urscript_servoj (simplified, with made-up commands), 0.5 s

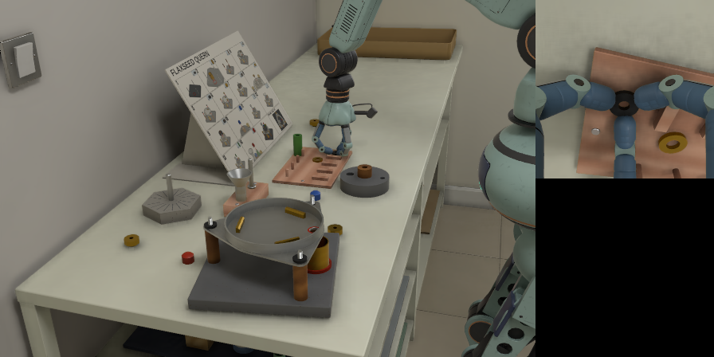R joints 18 50 101 7 25 -98, 476 -151 8, 1 2 -100, 27 96 3, 19, tips 0 -17 133, 15 8 133, -15 9 133. Torso joints 318. Base. Camera 88 1356 647, 33 -85 -41, -94 -34 -5
servoj([0.3122, 0.8703, 1.7631, 0.1173, 0.4354, -1.7133])
rq_move(222)
set_thumb([0.000, -0.017, 0.133])
set_index([0.015, 0.008, 0.133])
set_middle([-0.015, 0.009, 0.133])
set_torso([0.318])
set_base([0.000, 0.000, 0.0000])

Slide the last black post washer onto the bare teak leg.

servoj([0.3124, 0.8720, 1.7624, 0.1188, 0.4350, -1.7145])
rq_move(249)
set_thumb([0.000, -0.015, 0.130])
set_index([0.010, 0.006, 0.131])
set_middle([-0.011, 0.006, 0.129])
